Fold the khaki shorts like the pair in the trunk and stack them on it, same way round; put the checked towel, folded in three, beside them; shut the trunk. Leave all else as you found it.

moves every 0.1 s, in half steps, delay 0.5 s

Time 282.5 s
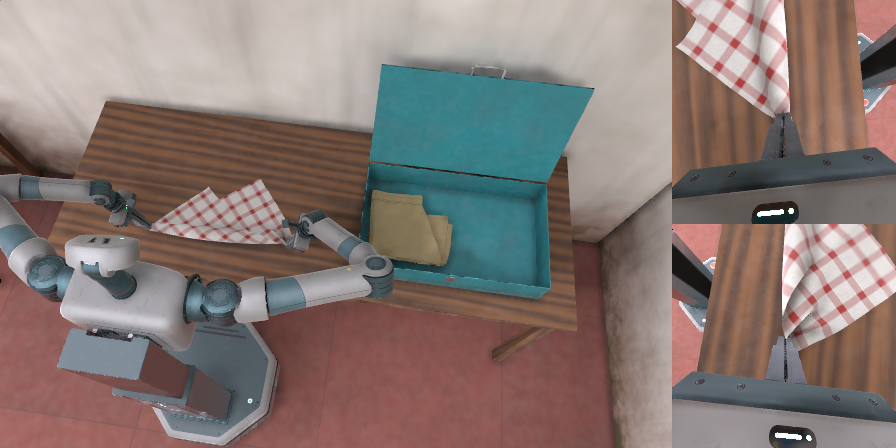C565 R461945435460591507518500598002e533845368 L327945456531595497489500401004e231846439

hold
hold
hold
R498498498500500500510
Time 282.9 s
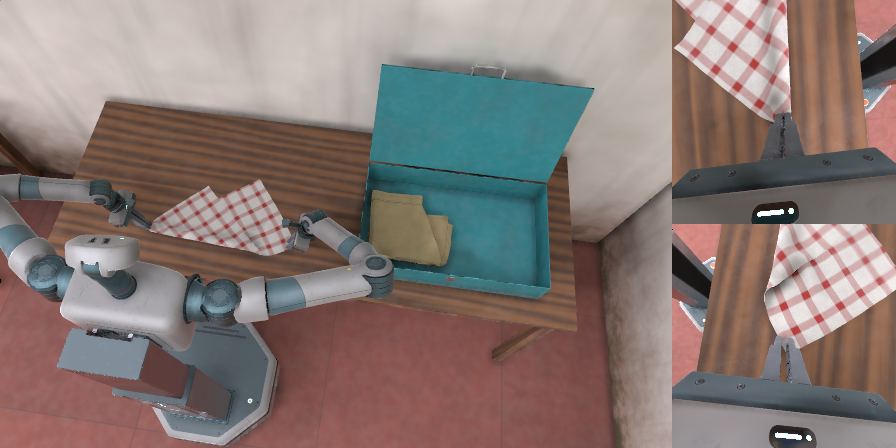C565 R462945436460591507518500598009e533845368 L327945456531595497489500401004e231846439

hold
hold
hold
R500494498500500498505
R504486500500502496500
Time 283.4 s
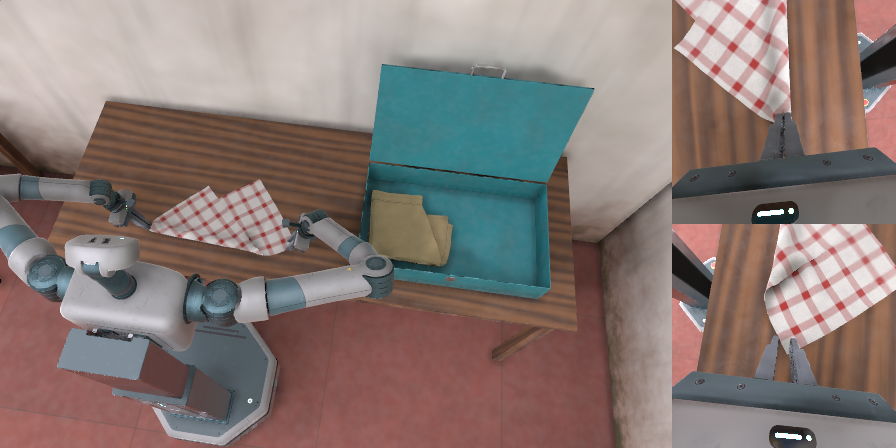C565 R462945436460591507518500598030e533845368 L327945456531595497489500401004e231846439

R506472500498504494505
R508458502498504492500
R510446502498504490505
R512440506498504490500
R512444506498504490505
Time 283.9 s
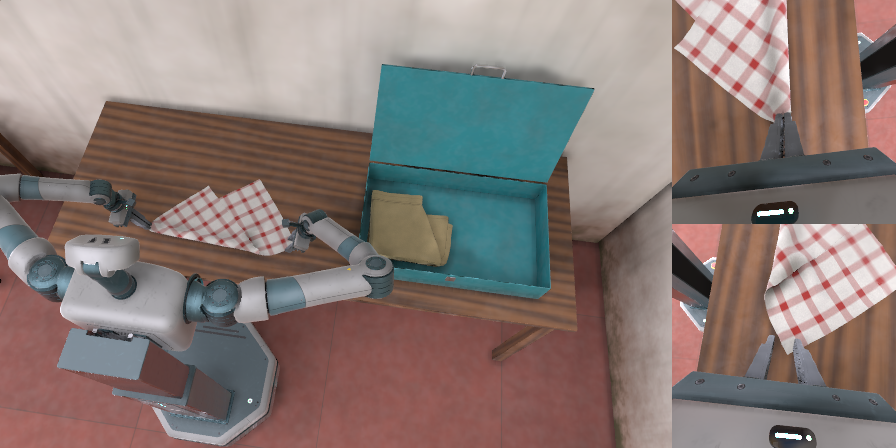C565 R462944435460592507518500598035e533845368 L327945456531595497489500401004e231846439

R510454506498504492500
R506470508498508492500
R500482512496516492500
R488492516494524494500
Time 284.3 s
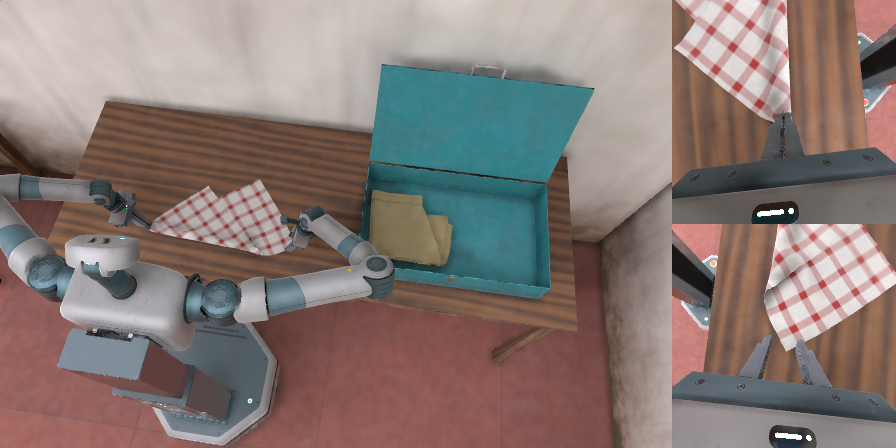C565 R463938436465593507520500598045e533842367 L327945456531595497489500401004e231846439

R477498523494530494500e491492548
R465498529494532494500e486490562
R455498533494532494500e482490575
R445498538494530494503e476492585
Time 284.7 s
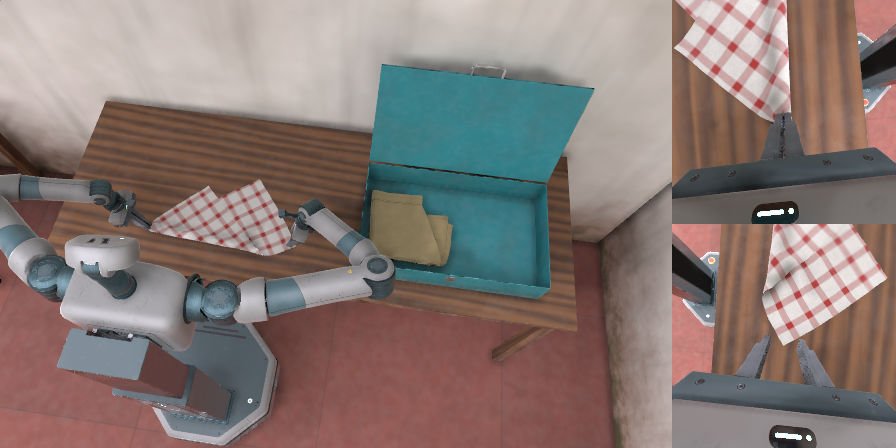C565 R465931438470595507524500597050e533840367 L327945456531595497489500401004e231846439

R437498542494530494500
R427498546494530494500
R421498550494530494500
R413498552494532496500
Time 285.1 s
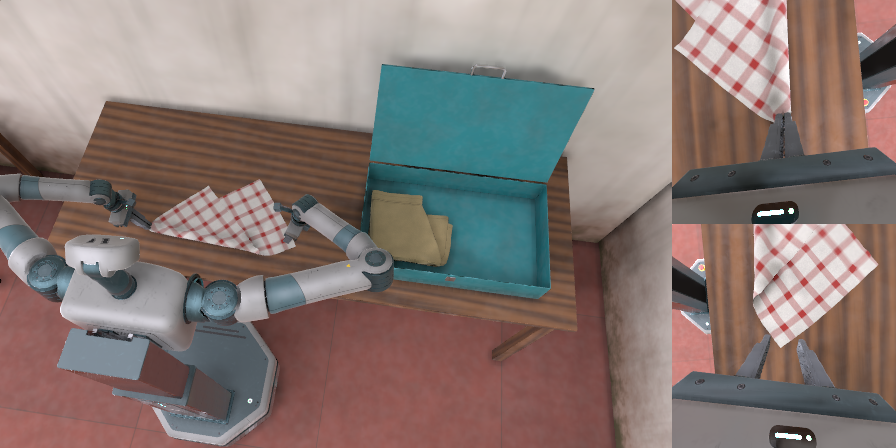C565 R461930442474596508540503592050e531839376 L327945456530595497489500401004e231846439

R409498554494532496500
R403498557494532496500e427498620
R400498559496530494500e417496622
R398498561496530494500e407498621
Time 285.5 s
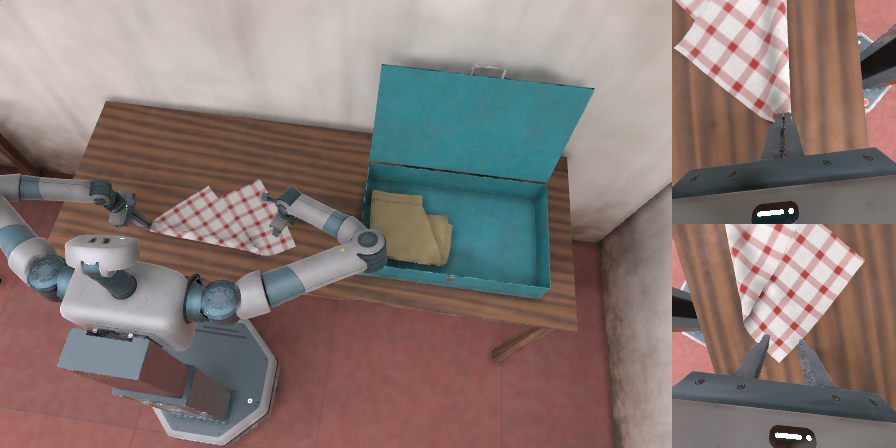C565 R451930449479597509555504583053e525838392 L327945456531595497489500401004e231846439

R396498561496530494500e403502613
R396498559494530494503e399504607
R396498559494530496500e393504599
R395498557494532496500
